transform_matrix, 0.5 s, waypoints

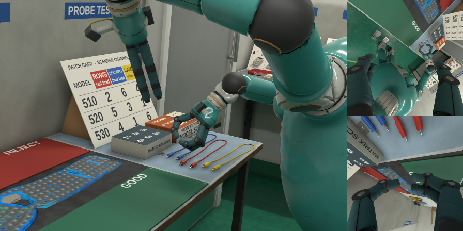R 462 47 90, 42 50 -75, -90 29 -31, 20, tips 0 -19 129, 12 18 131, -12 18 131. L 307 422 368, 10 -56 -82, 71 -54 45, 126, tips 0 75 145, 12 -74 147, -12 -74 147. Base. Camera -291 1177 542, 55 -79 -27, -81 -58 8
right matrix: -0.060 -0.904 0.422 0.462 -0.814 0.289 0.504 0.047 -0.578 -0.314 -0.753 0.090; gripper: 0.020; thumb: 0.000 -0.019 0.129; index: 0.012 0.018 0.131; middle: -0.012 0.018 0.131
left matrix: 0.694 0.713 0.101 0.307 0.632 -0.535 -0.561 0.422 -0.345 0.453 -0.822 0.368; gripper: 0.126; thumb: 0.000 0.075 0.145; index: 0.012 -0.074 0.147; middle: -0.012 -0.074 0.147
base: 0.000 0.000 0.000

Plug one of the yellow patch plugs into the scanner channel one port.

right matrix: 0.011 -0.997 0.074 0.401 -0.989 0.000 0.145 -0.031 -0.144 -0.075 -0.987 0.084; thumb: 0.000 -0.020 0.130
left matrix: 0.694 0.713 0.102 0.307 0.632 -0.535 -0.561 0.422 -0.345 0.453 -0.822 0.368
